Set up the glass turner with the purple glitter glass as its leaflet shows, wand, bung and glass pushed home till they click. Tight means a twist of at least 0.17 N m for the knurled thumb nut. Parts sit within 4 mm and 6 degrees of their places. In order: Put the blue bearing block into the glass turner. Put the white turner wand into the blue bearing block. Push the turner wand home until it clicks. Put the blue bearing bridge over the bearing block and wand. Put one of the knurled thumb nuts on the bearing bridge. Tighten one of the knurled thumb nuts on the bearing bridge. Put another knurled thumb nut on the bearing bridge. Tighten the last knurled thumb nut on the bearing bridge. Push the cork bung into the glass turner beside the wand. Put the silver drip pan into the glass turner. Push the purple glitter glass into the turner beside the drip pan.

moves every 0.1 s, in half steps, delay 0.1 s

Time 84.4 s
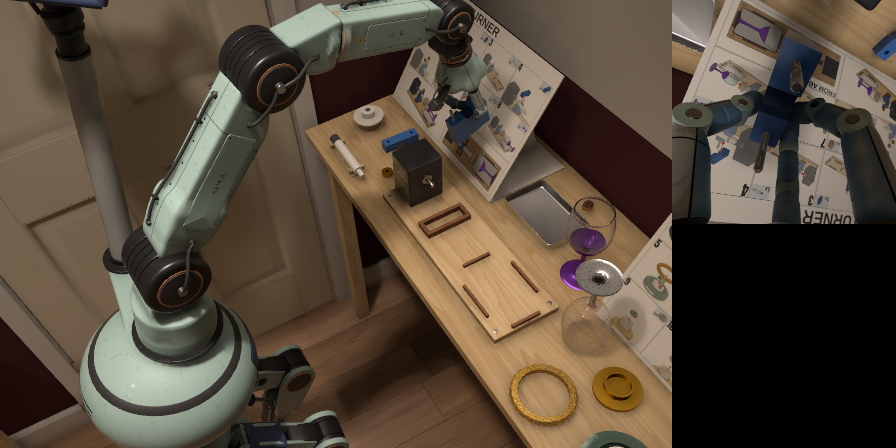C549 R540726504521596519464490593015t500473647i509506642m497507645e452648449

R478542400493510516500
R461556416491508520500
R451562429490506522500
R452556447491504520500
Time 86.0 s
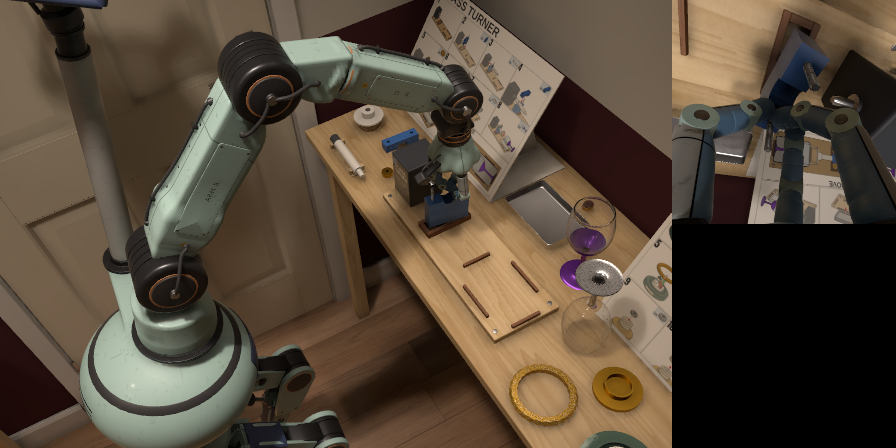C549 R526748476501600509475492597006t500482643i505498638m501510643e453647443

R500490500t500484503i524517508m472509503
R500490500t500489502i514510503m480506502
R500492500t500496501
R497496501498500499500
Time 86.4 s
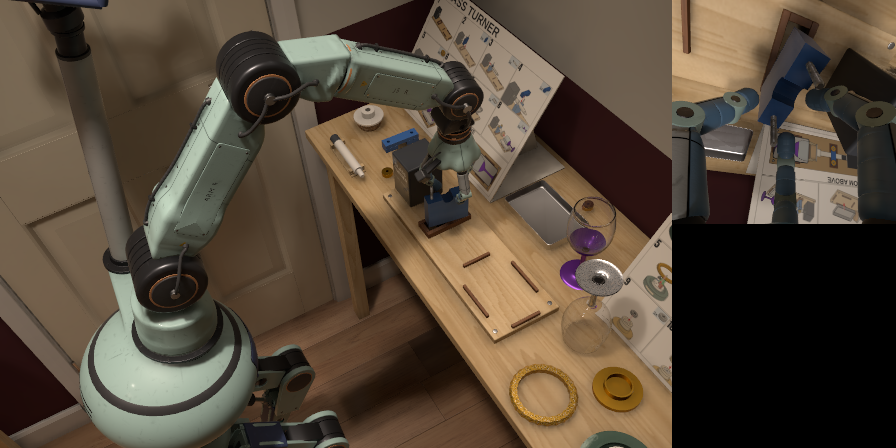C549 R526746476501600509475492596049t500466647i528515647m473516646e453646443

R495498502496500500500
R492500503496500500500
R490500502496500500500
R490500502493500501500
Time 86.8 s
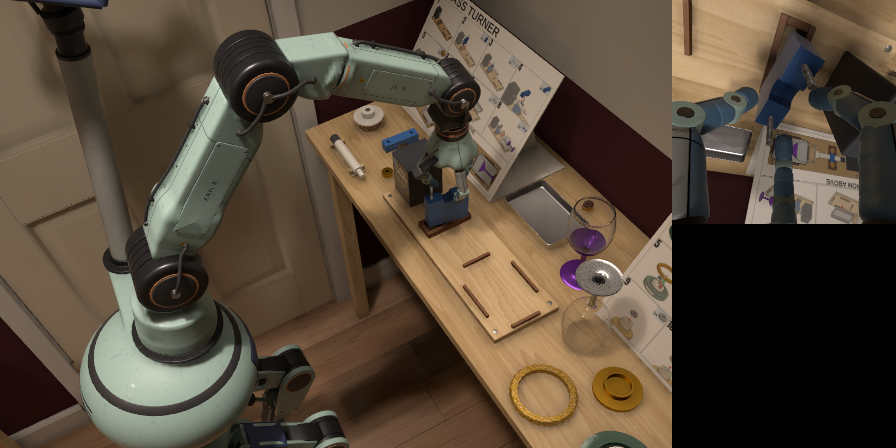C549 R524746476501600505475495597050t500466647i528516647m472516646e452646443

R489500504493500501500
R490500502494500499500
R491500500496500500500
hold
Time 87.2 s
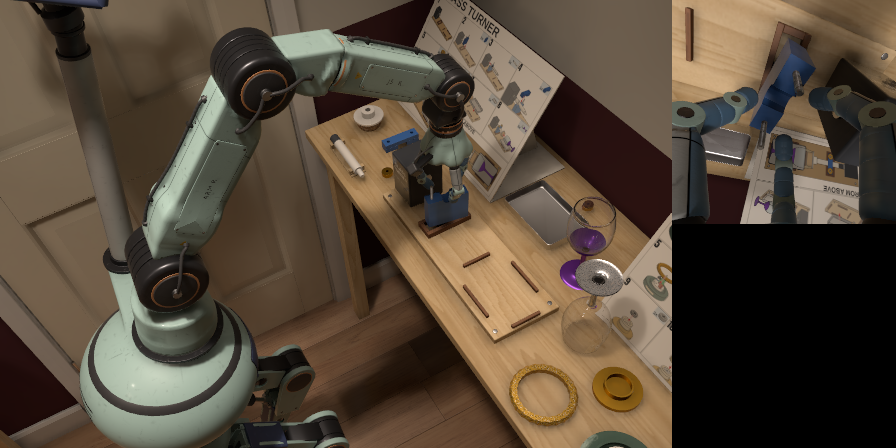C549 R522746476500600501475499597050t500466647i528516647m472516646e451645444

R499500502
hold
hold
R500516500
R500530500497502501500
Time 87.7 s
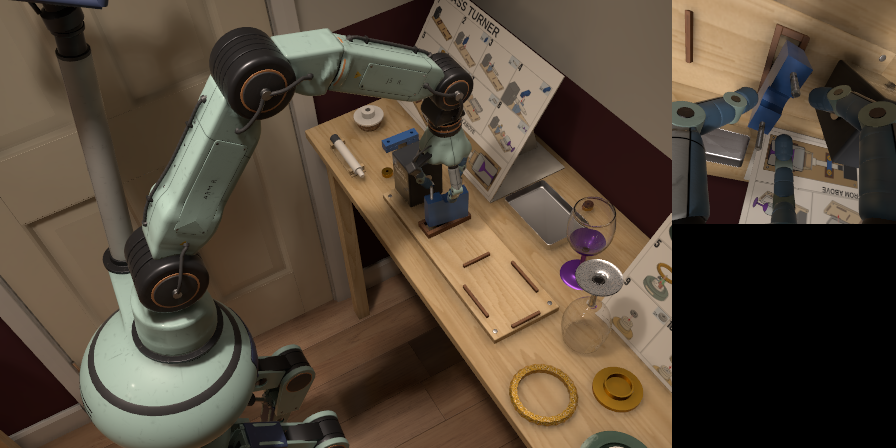C549 R522747476500600501475499597050t500466647i528516647m472516646e451646445

R500536500
R500532500
R498524499
R500514500
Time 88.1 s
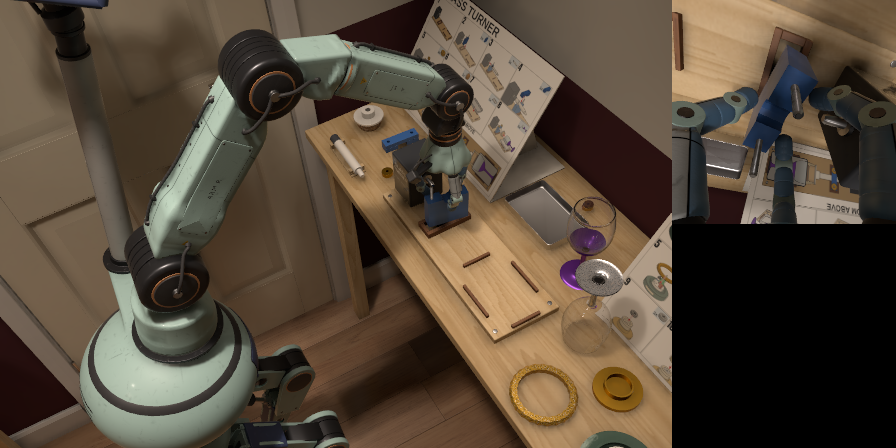C549 R522753476500600500476500597050t500466647i528516647m472516646e454648446

hold
hold
Rt500506500i495498500m504498500
hold
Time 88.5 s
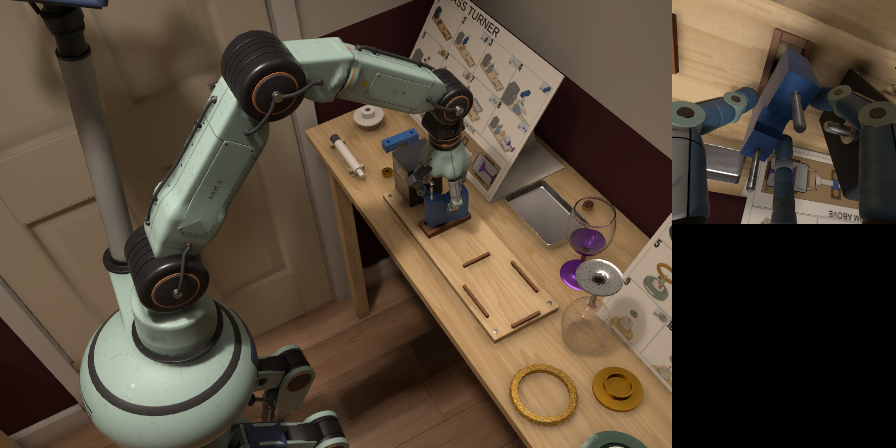C549 R522754476500600500476500597048t500468647i528516647m472516647e454648446

Rt500506500i495498500m504498500
Rt500506500i496497500m504498500
Rt500501499i496497500m504498500
Ri496497500m504498500
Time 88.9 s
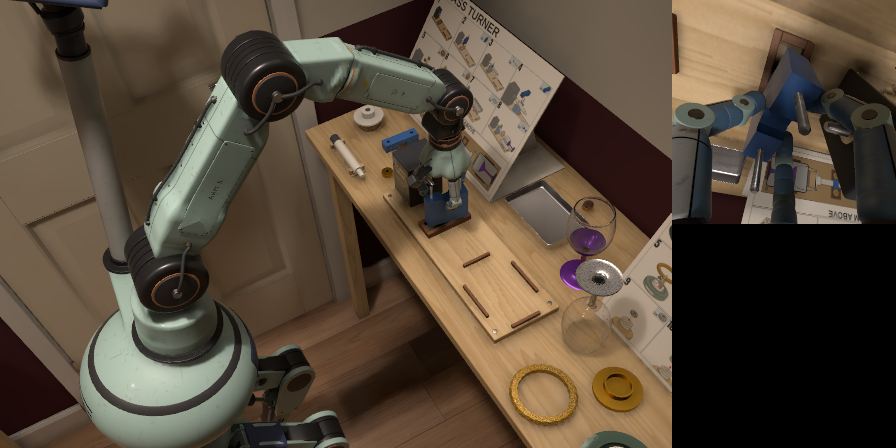C549 R522754476500600500476500597036t500474647i522513647m478513647e454648446

Ri495497500m504497500
Ri495497500m504497500
Ri495497500m504497500
Ri500500499m505497500
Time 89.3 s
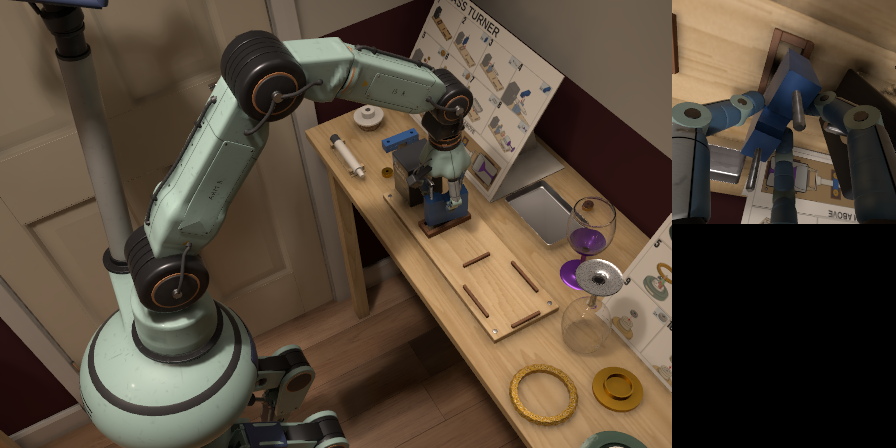C549 R522754476500600500476500597030t500472646i517510647m482511647e454648446

Rt500499500
Rm505497499
Ri501500500m505496499
Rm505497499
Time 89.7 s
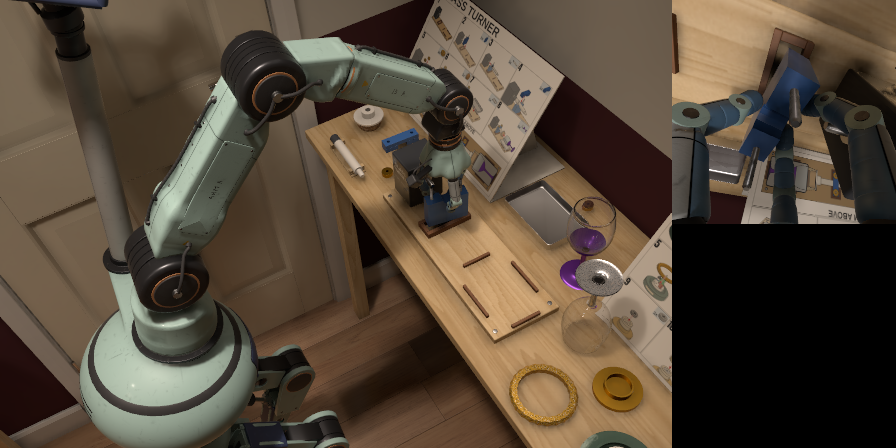C549 R522754476500600500476500597029t500471647i518511646m485509647e454648446

Rm505497499
hold
Rm505496500
hold
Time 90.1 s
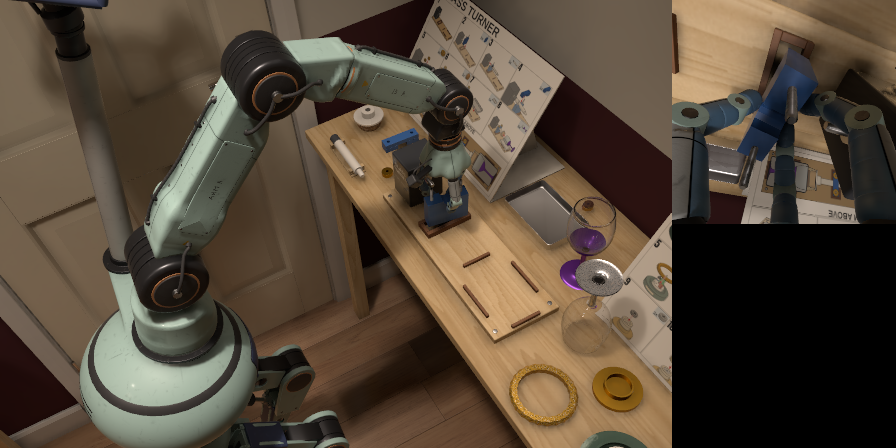C549 R522754476500600500476500597027t500470647i519511646m489508648e454648446

Rm505496499
Rm506495499
Rt500501500m507495499
Ri499500500m503497498
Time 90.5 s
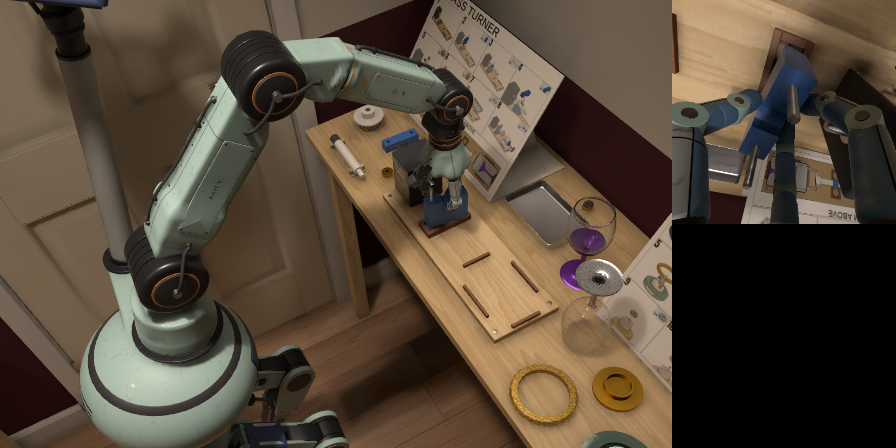C549 R522754476500600500476500597026t500469647i519511646m492507649e454648446

Rt500508498i492495497m510493493
Rt500515495i484491492m516489487
Rt500518493i481489489m519486484
Ri487493492m516486486
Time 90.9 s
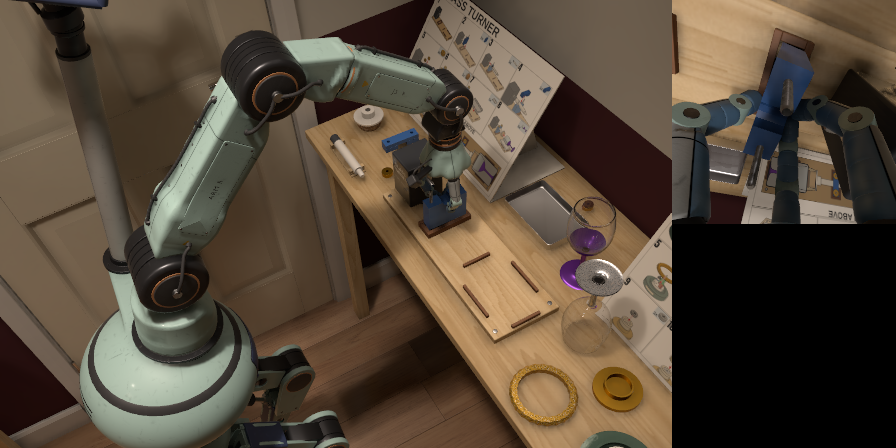C549 R522754476500600500476500597015t500472646i510505642m498507645e454648446

Rt500518493i488493493m515485488
hold
hold
hold
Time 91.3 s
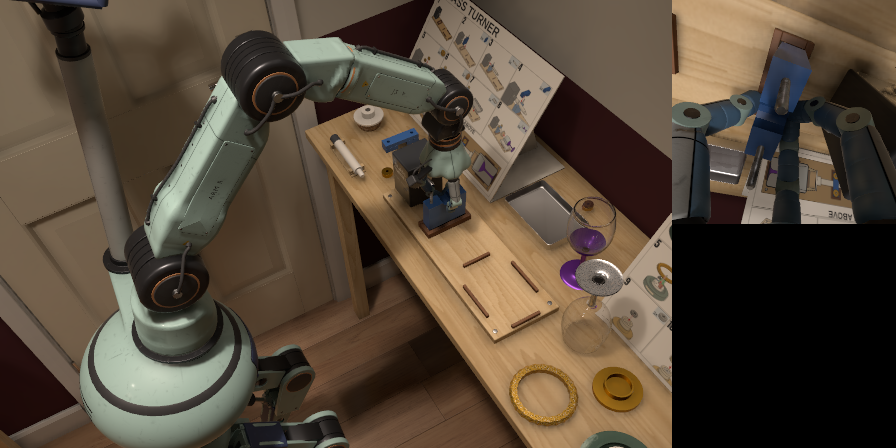C549 R522754476500600500476500597015t500472646i510505643m499507645e454648446

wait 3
R501492498503500499500
R501486498504500500500
R502486496508500502500
R503490497510498502500
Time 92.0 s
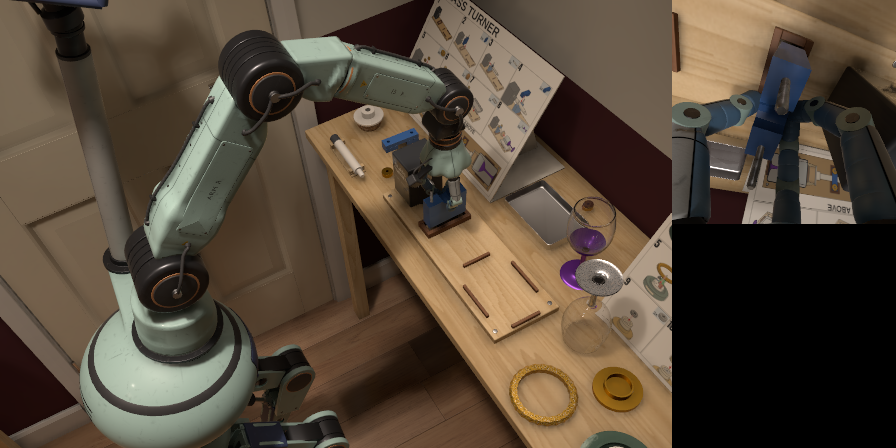C549 R523752476500600503476497597015t500472646i510505643m499507645e453647445

R503492497508500502500
R501494498506500501500
Rm513484488
hold
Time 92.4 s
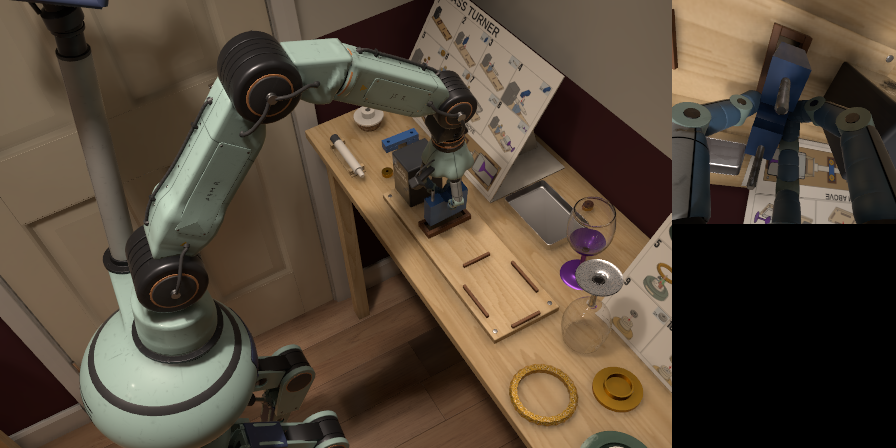C549 R523751476499600508476492597015t500472646i510505643m498507645e453647443

hold
R500502500
R500506500
R500508500
R500510500
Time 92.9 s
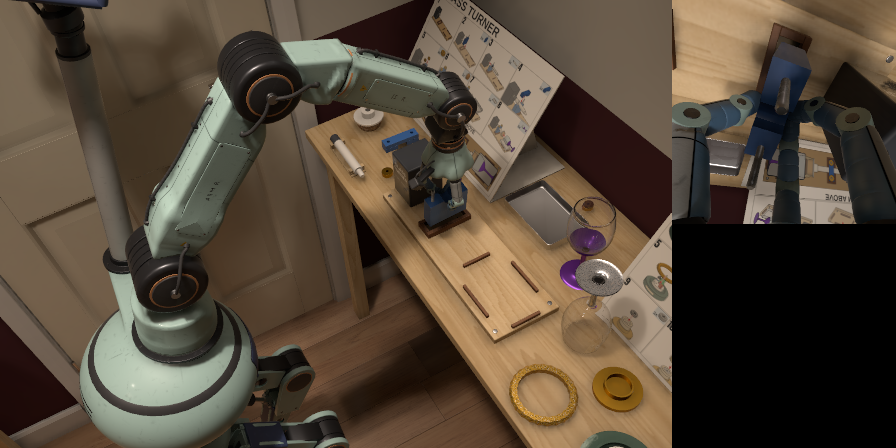C549 R523752476499600508476492597015t500472646i510505643m498507645e453647444

R500510500
R499508497
R496504494
R495502496496502500500
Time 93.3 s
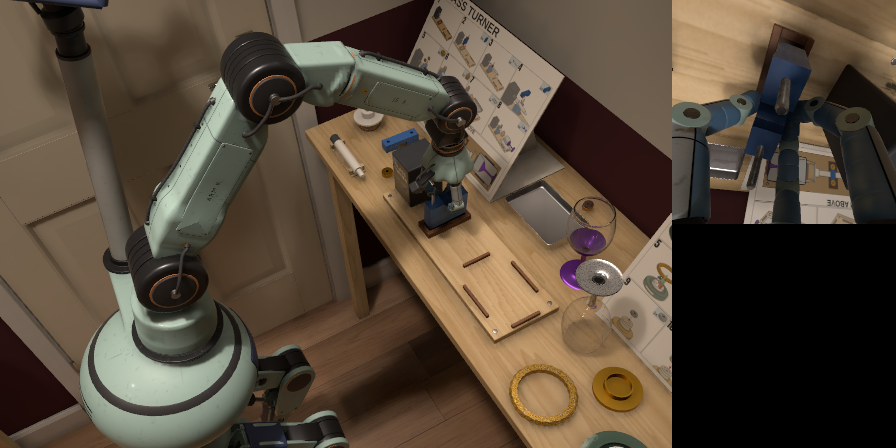C549 R523754475499600508475492597015t500472646i510505643m498507645e454648444

R497504501490502498500
R499508508484500497500
R500508509483500499500
R498508508486500498500
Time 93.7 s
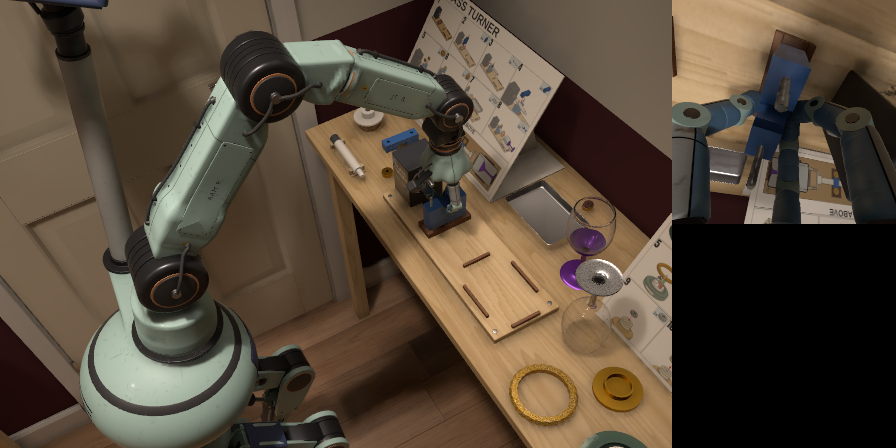C549 R522756476500600499476501597015t500472646i510505643m498507645e455649447

R499508506488500497500
R499508506492500498500
R500508504496500500500
R501508503
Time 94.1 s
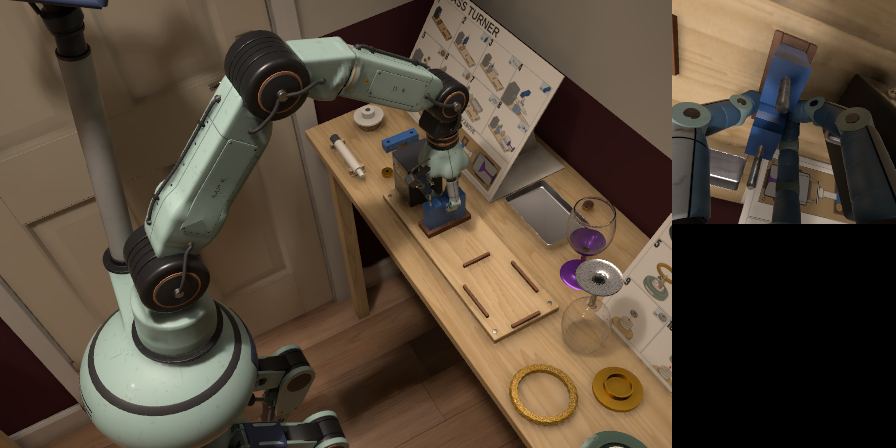C549 R522758477501600492476508597015t500472646i510505643m498507645e455651449

R500506500
Rm512483488
hold
R500502500
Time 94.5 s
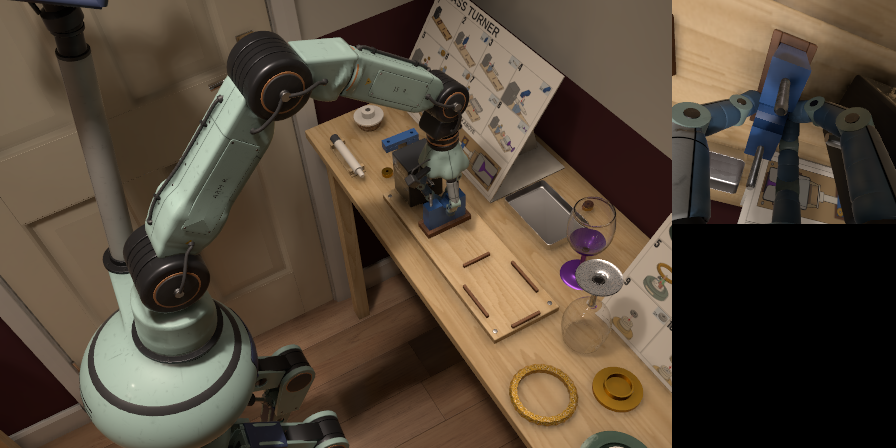C549 R522758477501600492476508597017t500470647i510506643m498508646e456651449

hold
Rt500510496i493496496m508492494
Rt500501500i499500500m501499500
Rt500498500i502501500m498501500
Rt500496500i503502500m496502500
Rt500491500i511506501m487506500
R500502500t500488499i514508502m472512500
Rt500494500i513508503m475509501
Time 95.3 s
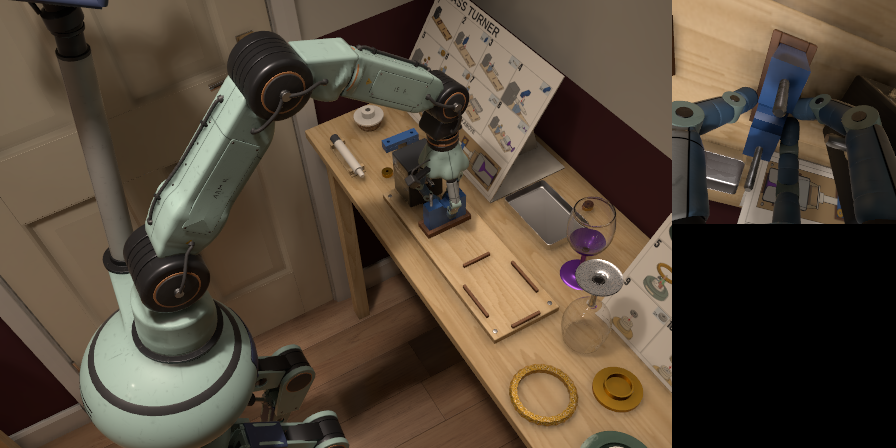C549 R522759477501600492476508597036t500462647i519511644m486513645e456651449

Rt500502500i509505502m485504501
Rt500508501i505503502
Rt500507500i503502501
hold
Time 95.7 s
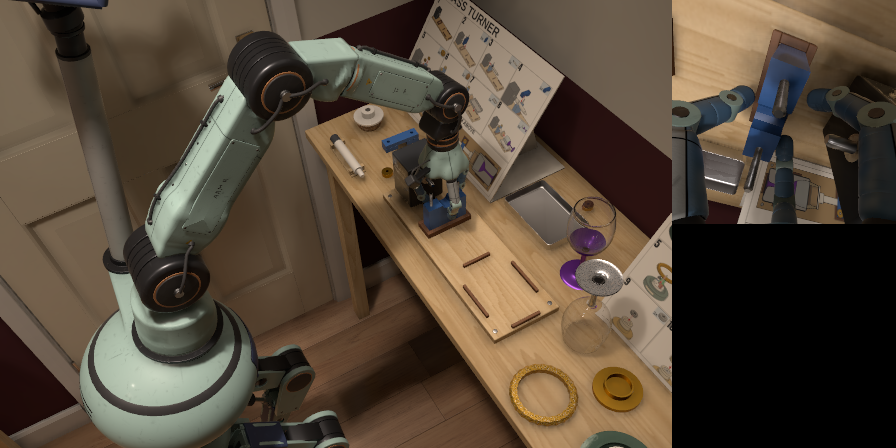C549 R522759477501600492476508597050t500466647i528516647m471517646e456651449

hold
R500482500
R500462500
R501440503502502496500
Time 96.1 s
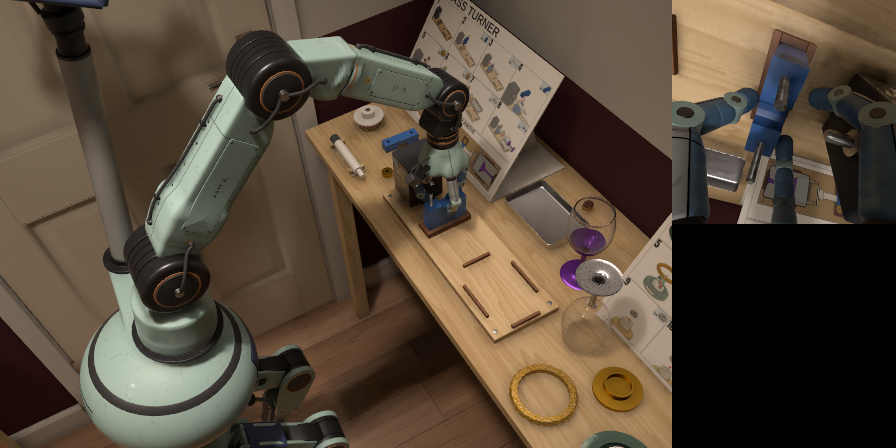C549 R522755477501600492476508597050t500467647i528516647m471517646e454650449

R499422506504506491500
R482408510514518480500
R461408513523532473500t500503500i498499500m503498500
R432430515527542479500t500504499i494497498m505497499
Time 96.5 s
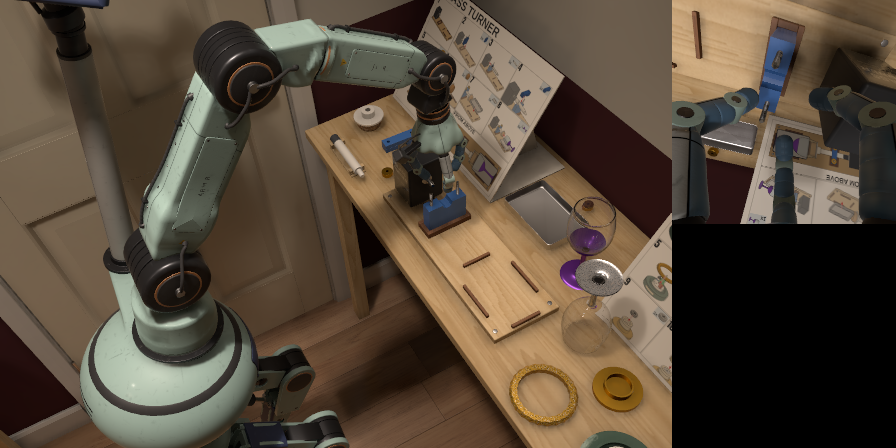C549 R519736480515599501491501600049t500468647i528516647m472517646e440638442

R411460517527550488500t500502500i498499500m502498500
R402486526526556496500t500506499i493496498m507496498
R407506535522556505500t500500501i500500501m500500501
R424516551518554513500i502501501m499501501
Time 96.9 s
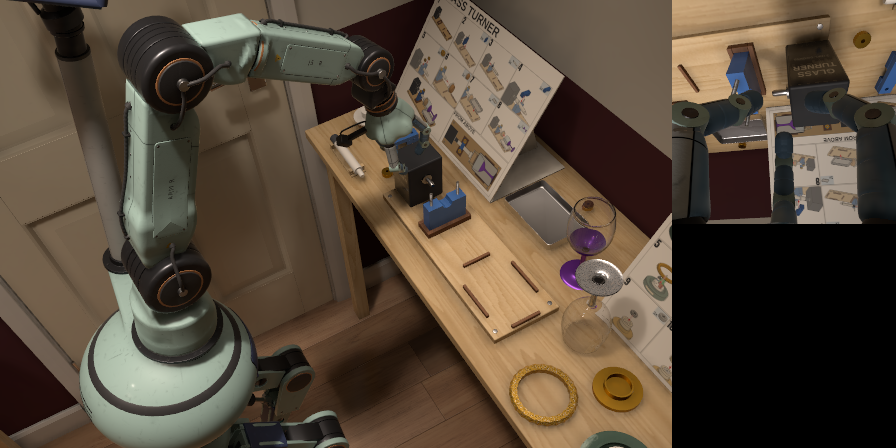C549 R499732486522597511530482594037t500473646i523513645m477513645e423630434

R439520567516552518500
R453520584512552521500
R462520597508552521500i501500500
R466524608502548519500
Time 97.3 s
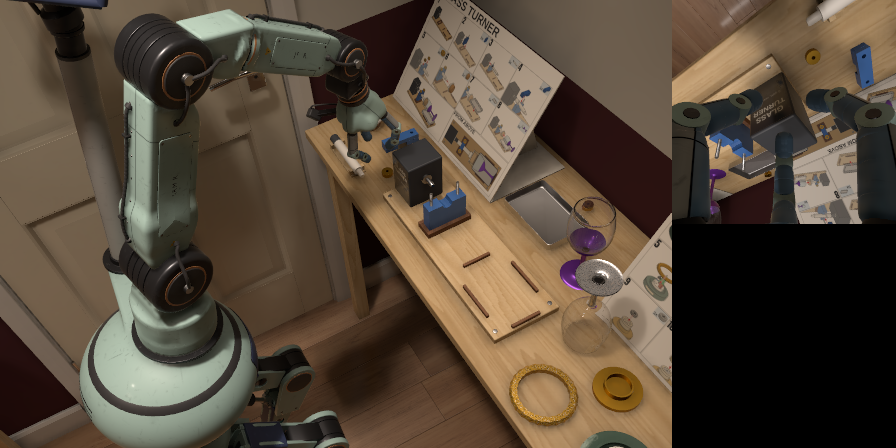C549 R488736503514598513566481572043t500471647i526515647m475515647e426632440

R466530612498544519500
R463540604494540519500
R461548590491536516500
R461552566490528513500
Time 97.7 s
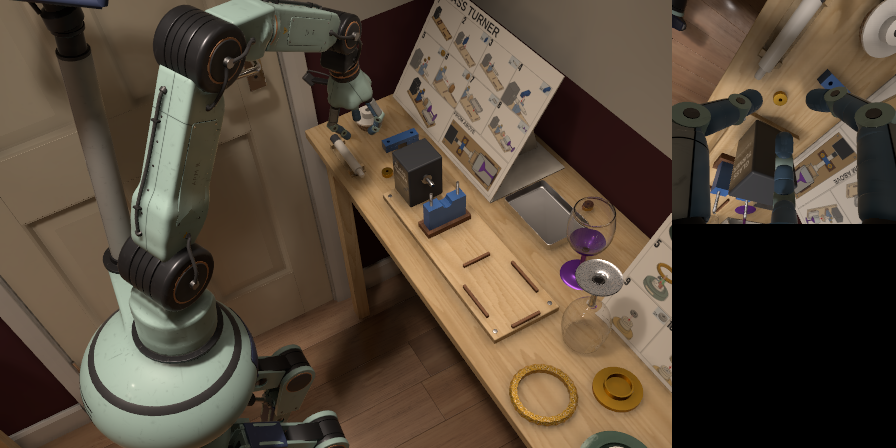C549 R478745527504600504588495547043t500470647i526515647m475515647e434641458

R466552542491518511500
R478546519495508506500
R492536507
R500522500500500500500
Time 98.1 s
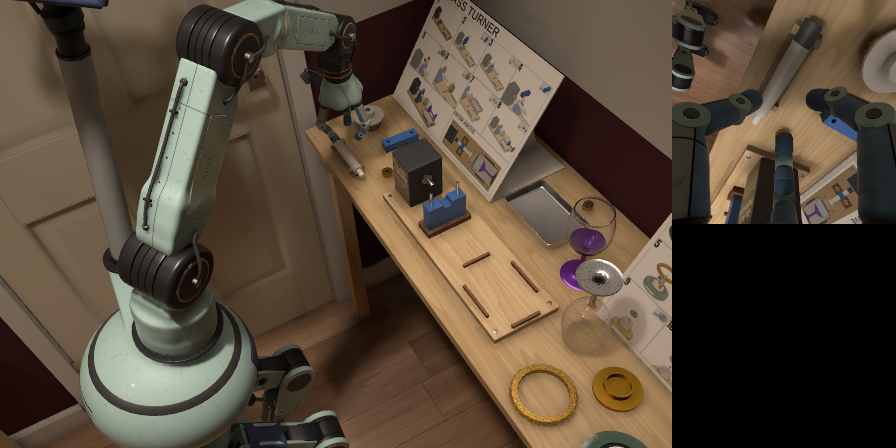C549 R475754531500600500591500542043t500470647i526515647m475515647e437647466

hold
R500500500
hold
R500502500
R501514498
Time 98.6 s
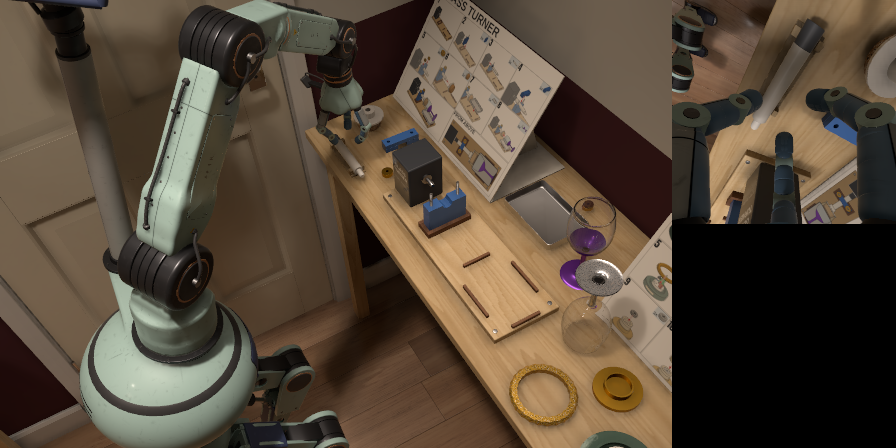C549 R475755530500600500591500542043t500470647i526515647m475515647e438648466

R504528495502500501500
R505542494
R505548494502502501500
R502544496
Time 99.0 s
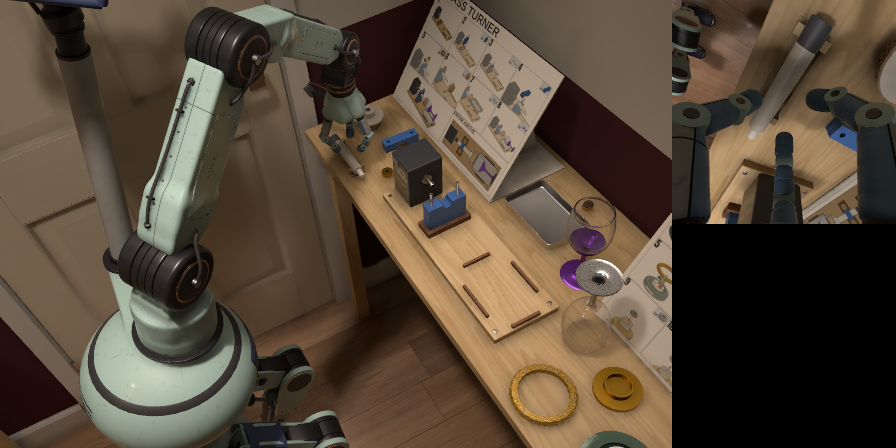C549 R476763529499600501591500541043t500470647i526515647m475515647e440650468

R501534498
R500524500
R500514500
hold
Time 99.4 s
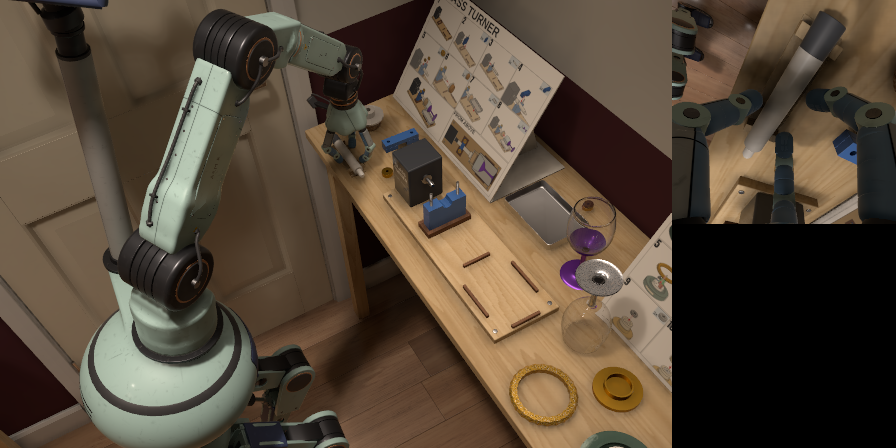C549 R476769529499600501591500541043t500470647i526515647m475515647e441652470

hold
Rt500506500i495498500m505497500
hold
Rt500506500i495498500
Rt500506500i495497500m505497500
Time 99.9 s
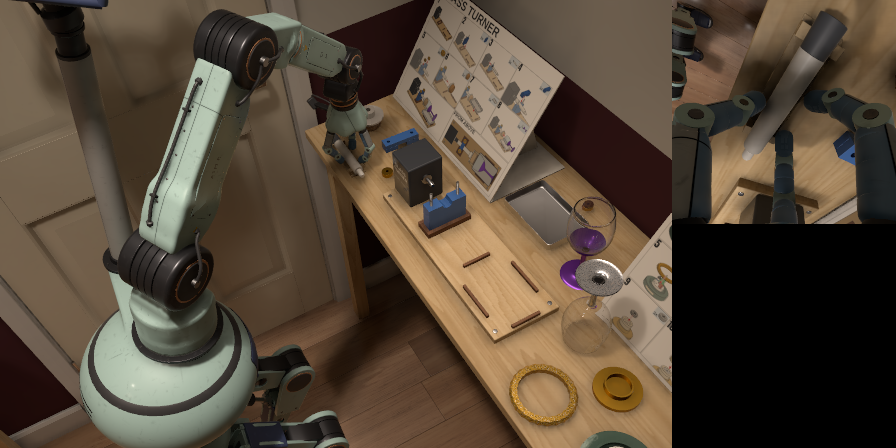C549 R476769529499600501591500541033t500476647i522513647m479513647e441652470

Rt500506500i496497500m505497500
Rt500501500i496497500
Rt500500499i495497500m506496499
Ri494496499m506496499
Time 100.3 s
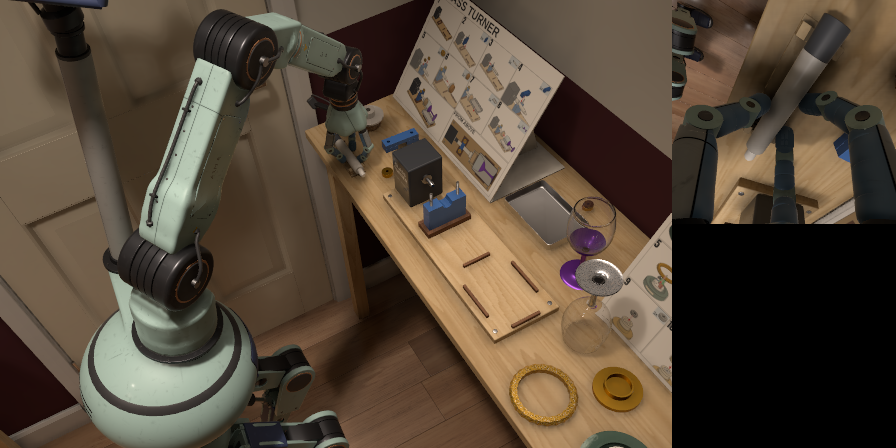C549 R476768529499600501591500541028t500477648i518511647m482511647e441652470

Ri494496499m506496499
Ri494496499m505496499
Ri495496499m506496499
Ri494496499m506496499
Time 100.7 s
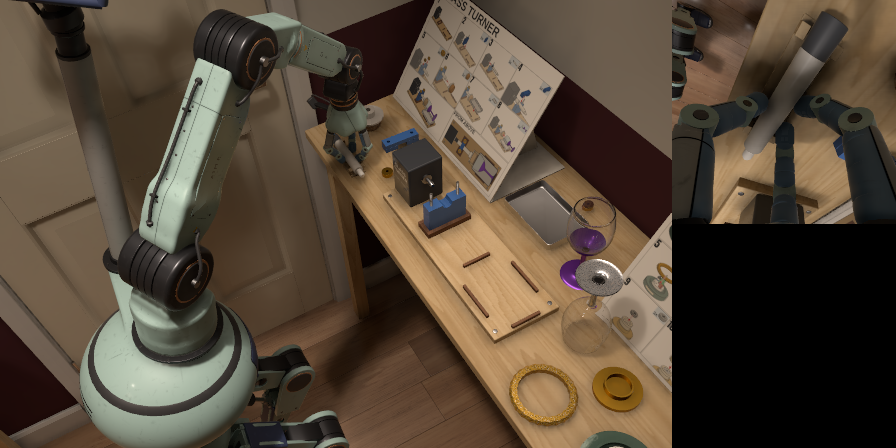C549 R476769529499600501591500541022t500476647i514509648m486509648e441652470

Ri494496499m506496499
Ri494496499m506495499
Ri494495499m506495499
Rt500503499i493495499m507495499
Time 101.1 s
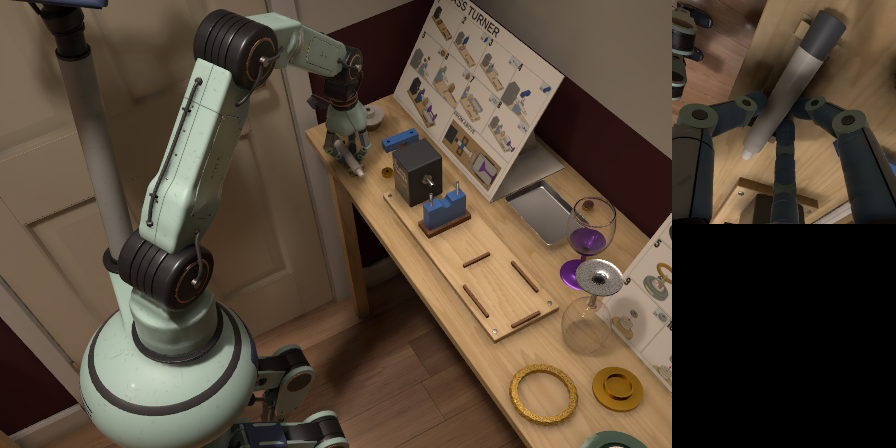C549 R476768529499600501591500541019t500475648i511508648m489508648e441652470

Ri493495498m507494498
Rt500506498i494495496m506495496
Rt500510496i491493493m509493493
Rt500513495i488491491m513491490
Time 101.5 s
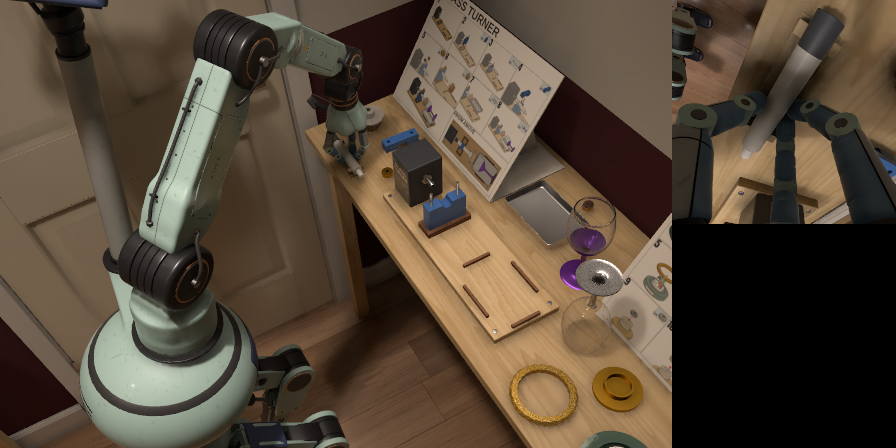C549 R476768529499600501591500541015t500474648i508506648m492507648e441652470

Rm512491492
hold
hold
R500484500
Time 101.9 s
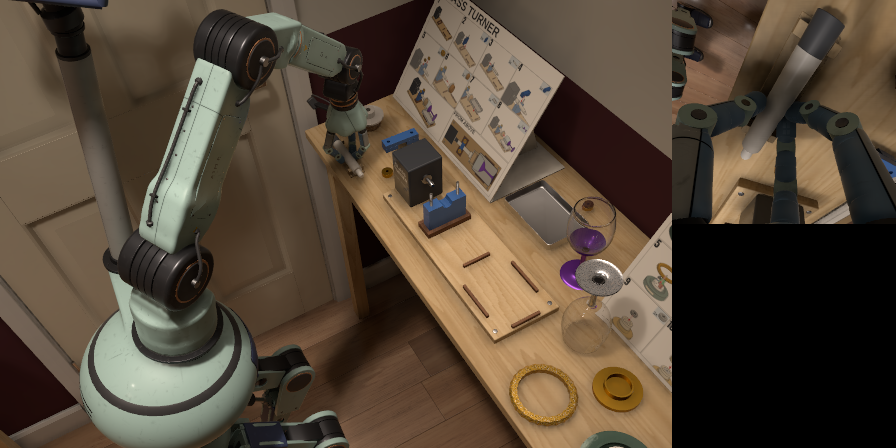C549 R476769529499600501591500541013t500475647i507506647m494506647e441652470

R502464496
R506452481503504497500
R514448460507508494500
R522448429513514491500
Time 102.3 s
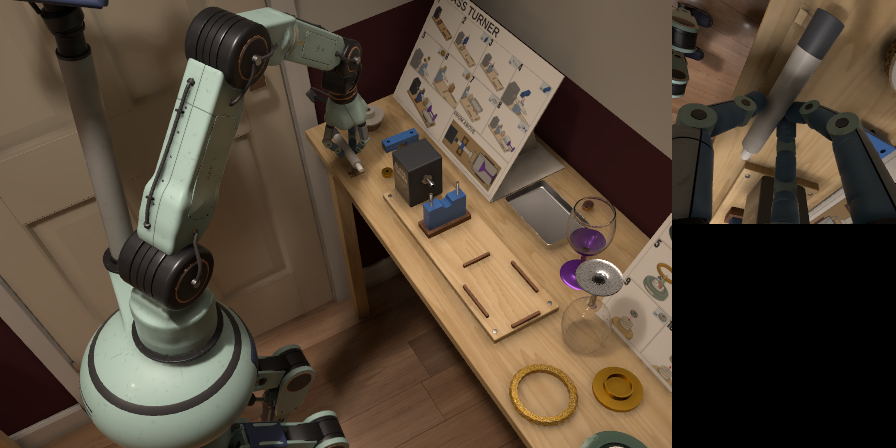C549 R477759525502600504592497538013t500475647i507506647m494506647e438646463

R527450407518518484500
R532450396521520479500
R536450398521520474500
R541448405522518471500
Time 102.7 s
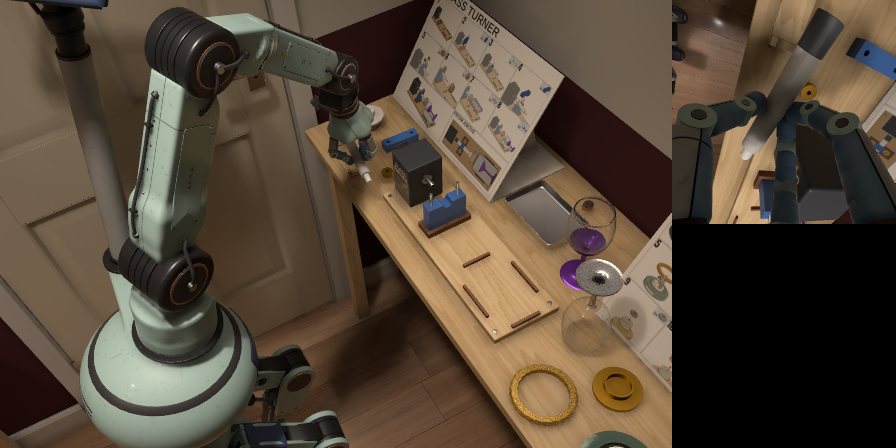C549 R484748504518597518595478522012t500475647i507506647m494506647e428634442

R548446414524516467500
R559444419522512462500
R570448429518508460500
R583456434513504457500
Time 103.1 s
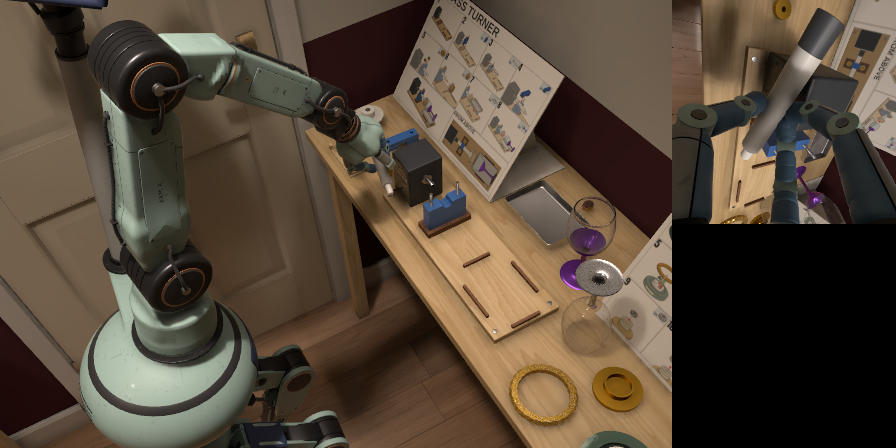C549 R497736487545584531586450508012t500475647i507506647m494506647e415628429

R593466437509500456500
R596482438500496456500
R600498431492492459500
R589520431486488463500
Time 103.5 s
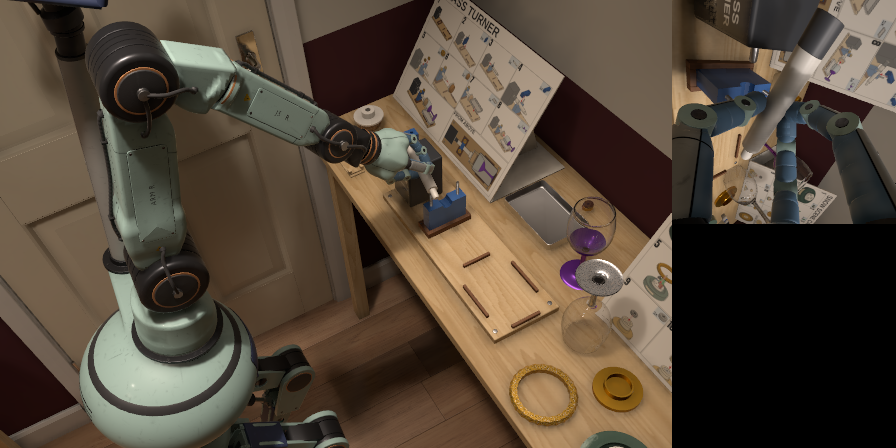C549 R518732473568565533566426510012t500474647i507506647m494506647e419629430

R568540439483484470500
R539556458487486481500
R510564483492492490500
R499554497
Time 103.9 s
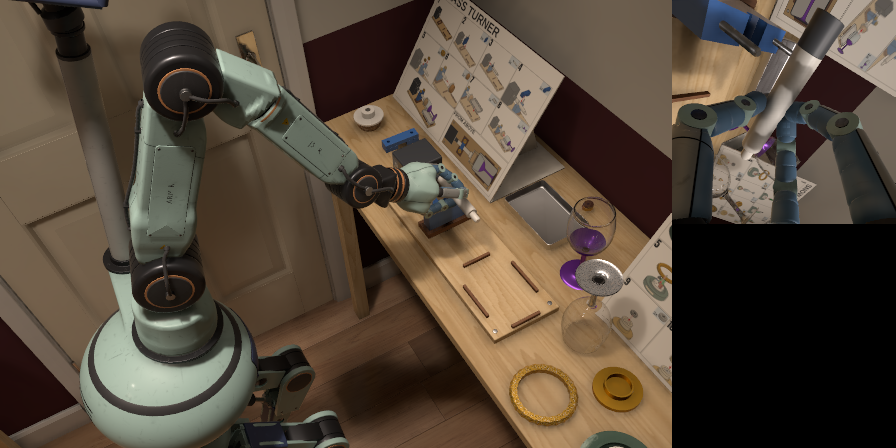C549 R526744464574557535553418523012t500474647i507506647m494506647e434634433

R499540502
R499522502
hold
hold
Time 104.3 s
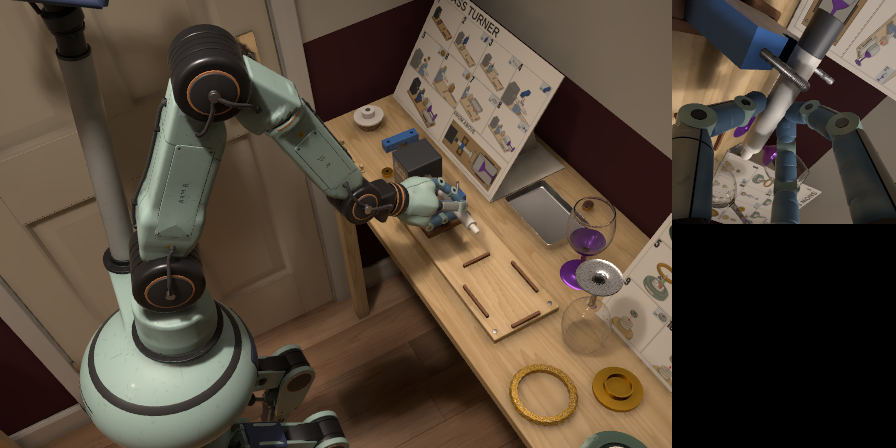C549 R526748464574557534552418523012t500474647i507506647m494506647e439636434

hold
hold
hold
R500502500
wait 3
R499502502t500516494i486490490m514489490
R498506504502498501500t500517493i485489489m515489489
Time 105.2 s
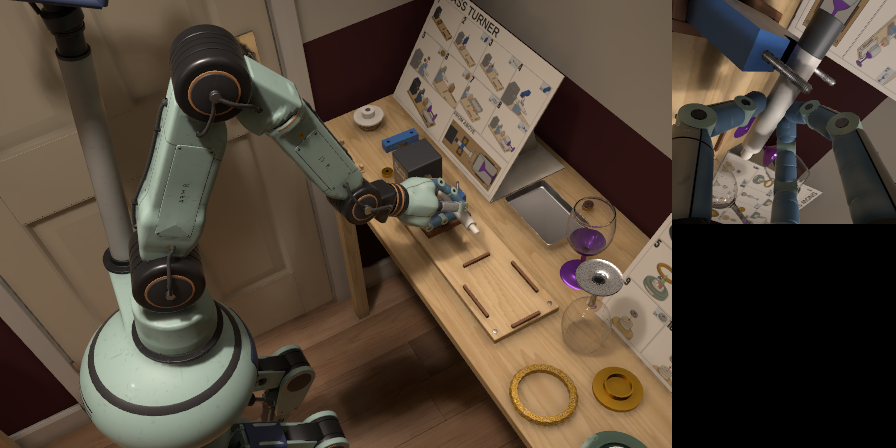C549 R526748464574557534552418523012t500475647i506506646m494506647e439636435

R496508505
R496508505502498501500
R496508505
R498508499
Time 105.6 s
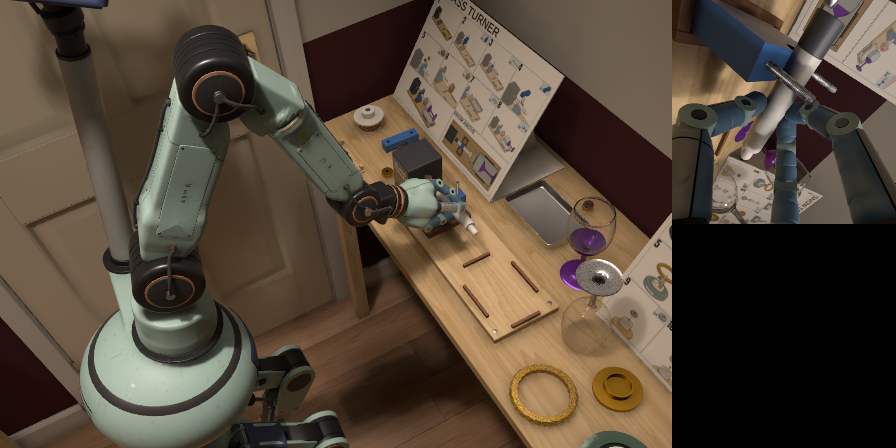C549 R526750465574557536553418523012t500475647i506506646m494506646e441637435

R499506502
R498502505
R496500509
R496500509
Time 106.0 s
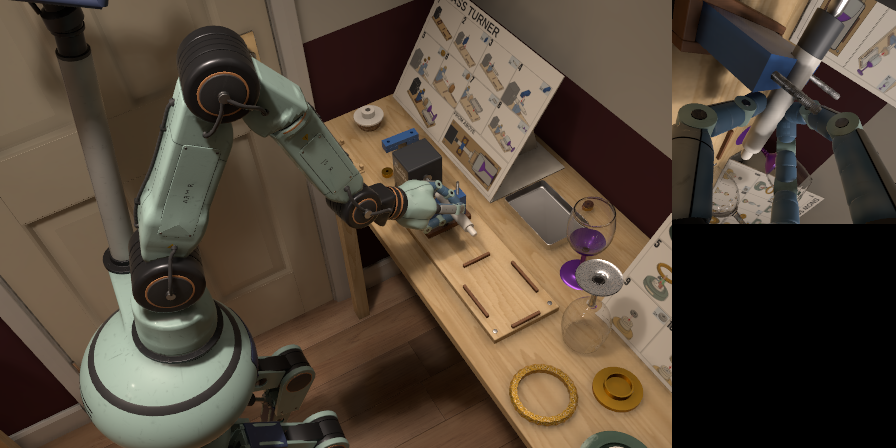C549 R525751466574557536553418523012t500475647i506506646m494506646e441637435

R496500509
R497500507
R497500507
R498500505
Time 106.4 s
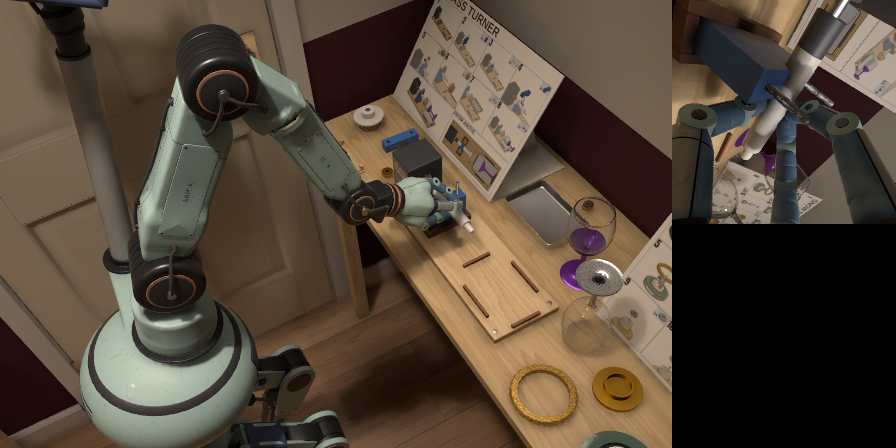C549 R524751468574557536553418523012t500475647i506506646m494506646e441637436

hold
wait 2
Rt500511495i493494494m507494494
Rt500502498i508503499m491502499
Rt500496499i519509500m481509500
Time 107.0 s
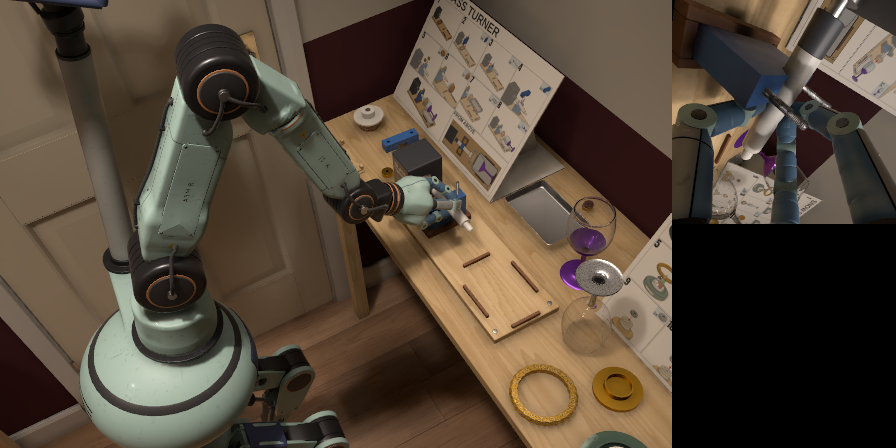C549 R524751468574557536553418523014t500474647i507507645m493507646e441637436

Rt500495500i521509501m479509501
Rt500495500i517508501m481508501
Ri507504501m492504501
Rt500499500i501501500m498501500
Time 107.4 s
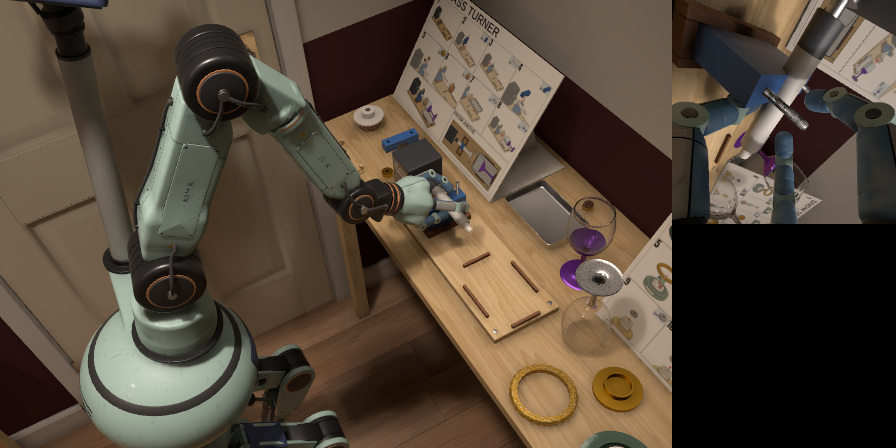C549 R524751468574557536553418523047t500469647i527516647m472516647e441637436

Rm501500500
R499502497
R501504494t500501500
R506504487
R510502483
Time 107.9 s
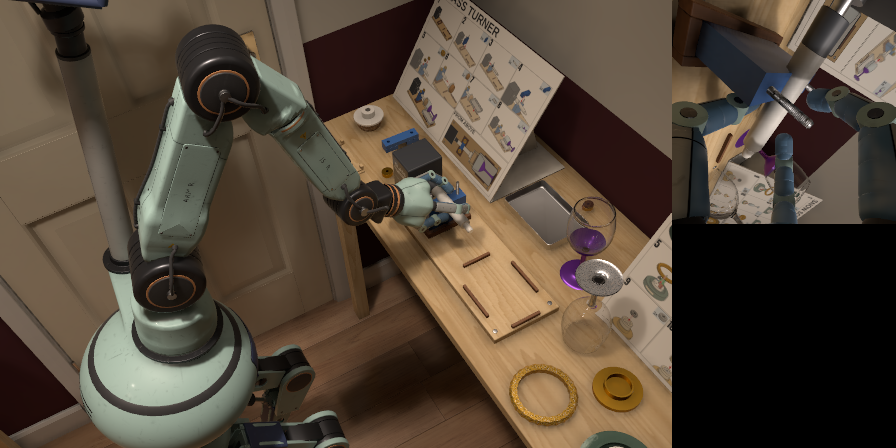C549 R525751466573557536552418523046t500470647i527515646m473516647e441638436

R512500479
R510500478
R507500485
R506498492
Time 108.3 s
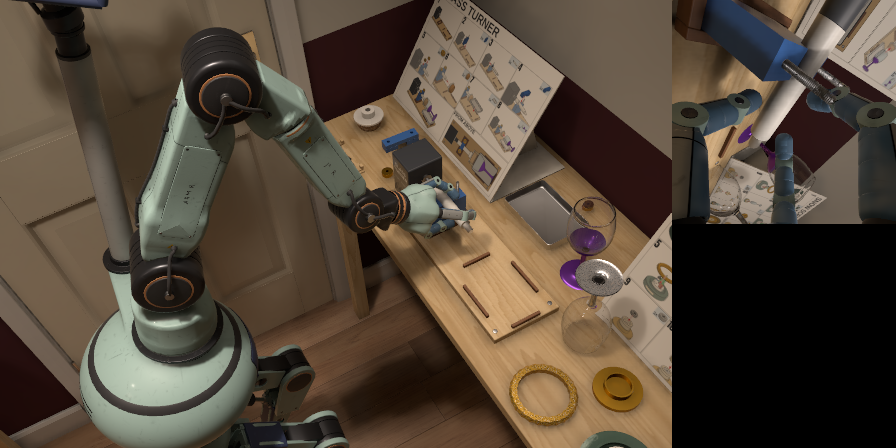C549 R527751463574557536553418523046t500470647i527515646m473516647e442638434

hold
hold
Rt500505500i496498500m504498500
hold
Rt500505500i496498500m504498500
